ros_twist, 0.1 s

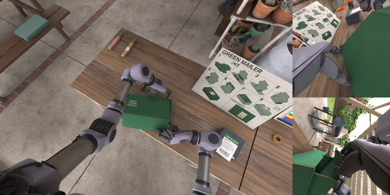R 343 -27 144, 50 84 -24, -82 54 20, 35, tips 21 24 124, 23 79 126, 5 69 124, -11 40 63, -27 38 57. L 517 38 70, -13 -2 -99, -25 97 1, 86, tips 14 4 125, 25 -97 126, 5 -97 126, -11 -40 65, -27 -38 59. Base. Camera 213 17 811, 34 11 -93, 31 -95 0

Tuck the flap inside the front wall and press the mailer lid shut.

right_twist: {linear: {x: 0.010, y: 0.000, z: -0.015}, angular: {x: 0.09, y: -0.68, z: -0.03}}
right_gripper: {position: 0.022}
right_thumb: {thumb_x: 0.001, thumb_y: -0.014, thumb_z: 0.002}
right_index: {index_x: -0.003, index_y: 0.009, index_z: 0.007}
right_middle: {middle_x: 0.000, middle_y: 0.010, middle_z: 0.004}
right_ring: {ring_x: 0.000, ring_y: 0.000, ring_z: 0.000}
right_little: {little_x: 0.000, little_y: 0.000, little_z: -0.012}
left_twist: {linear: {x: 0.000, y: 0.000, z: 0.000}, angular: {x: 0.00, y: 0.00, z: 0.00}}
left_gripper: {position: 0.068}
left_thumb: {thumb_x: -0.001, thumb_y: -0.016, thumb_z: -0.002}
left_index: {index_x: 0.000, index_y: 0.011, index_z: 0.000}
left_middle: {middle_x: 0.000, middle_y: 0.012, middle_z: 0.000}
left_ring: {ring_x: 0.000, ring_y: 0.000, ring_z: 0.000}
left_little: {little_x: 0.000, little_y: 0.000, little_z: 0.000}
cmd_vel: {linear: {x: 0.000, y: 0.000}, angular: {z: 0.00}}
